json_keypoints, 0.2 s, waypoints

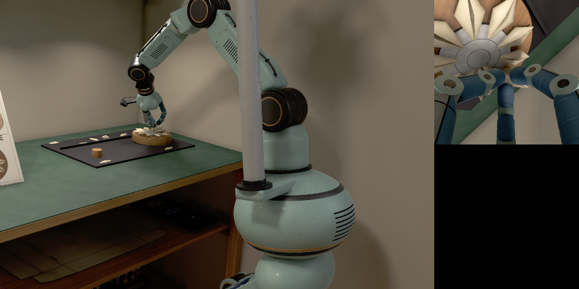R 565 -113 78, 16 -50 -85, 25 -81 53, 8, tips 0 -10 145, 12 6 145, -11 5 146. Base. Camera -804 1252 518, 60 -76 -25, -77 -63 9
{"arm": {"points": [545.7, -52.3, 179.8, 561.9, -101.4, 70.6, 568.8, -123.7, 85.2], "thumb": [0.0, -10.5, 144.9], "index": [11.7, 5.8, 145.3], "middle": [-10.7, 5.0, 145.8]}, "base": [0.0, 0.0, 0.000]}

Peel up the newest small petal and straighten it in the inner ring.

{"arm": {"points": [557.3, -50.3, 177.3, 566.2, -103.5, 69.6, 568.6, -120.4, 80.1], "thumb": [0.0, -10.6, 145.0], "index": [8.7, 5.6, 144.7], "middle": [-7.4, 4.5, 144.4]}, "base": [0.5, 0.0, 0.000]}
